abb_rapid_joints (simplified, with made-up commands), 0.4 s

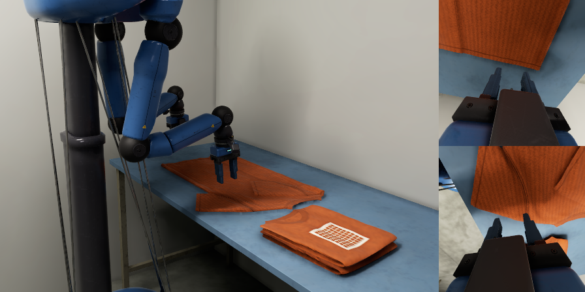R joints 6 -22 132 0 -103 -95, 310 -238 916, 10 -1 -99, 99 -1 10, 48. L joints 14 -2 114 1 -107 -104, 424 298 916, 9 0 -100, -100 1 -9, 45. Torso joints 754. Base. Camera -573 -1451 1435, 55 79 -26, 82 -57 1
T_ROB_R: MoveAbsJ [5.8,-22.5,131.7,0.3,-103.2,-95.3], v10, fine, tool0;
T_ROB_R: g_MoveTo 48.2;
T_ROB_L: MoveAbsJ [14.3,-1.7,113.6,1.3,-107.1,-104.2], v10, fine, tool0;
T_ROB_L: g_MoveTo 44.8;
Set_torso [753.9];
Set_base [0.0,0.0,0.0];

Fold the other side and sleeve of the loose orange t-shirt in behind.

T_ROB_R: MoveAbsJ [2.2,-32.0,130.9,0.1,-97.0,-91.7], v200, fine, tool0;
T_ROB_L: MoveAbsJ [15.7,-8.4,113.9,0.3,-103.9,-106.0], v200, fine, tool0;
Set_base [-0.2,0.0,0.0];
